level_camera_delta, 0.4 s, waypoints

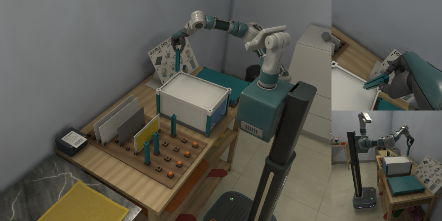R 70 846 1532, 0 100 -1, -82 0 57, 6, tips 15 33 124, 16 62 125, 7 45 63, -10 43 56, -22 42 51. Base. Camera 2010, 0 64 77, 100 0 0

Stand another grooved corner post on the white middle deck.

R516509583501500500494t502514496i502487496m500500500r500500500l500500500 B500500500
